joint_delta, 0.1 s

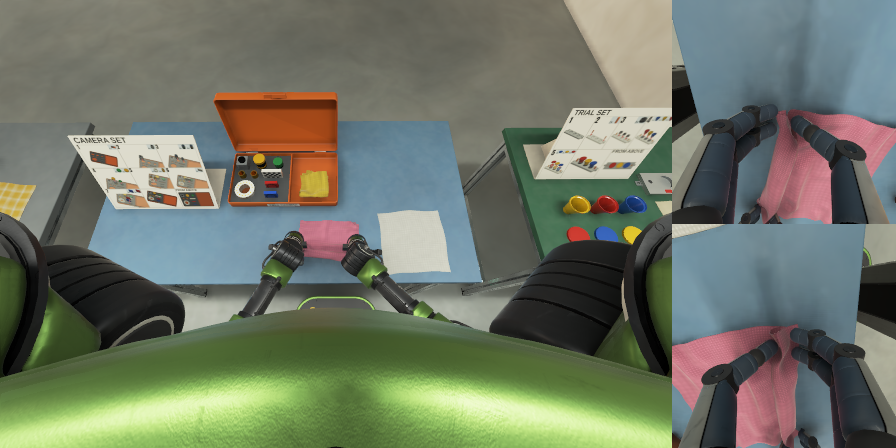R joints -42 -20 98 -32 -56 -120, 313 -67 17, -6 1 -100, -99 9 6, 13, tips 0 -15 144, 12 15 146, -12 15 146. L joints -24 -25 101 -23 -42 -143, 329 139 17, -2 0 -100, 100 1 -2, 14, tips 0 16 145, 12 -15 146, -12 -15 146. Torso joints 823. Base. Head 0 69. Camera 87 0 953, 36 0 -93, 0 -100 0

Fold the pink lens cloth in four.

R483492504487496522515t500490501i500506500m500506500 L494489505495506507513t500507501i500494500m500494500 B500500500 E500499
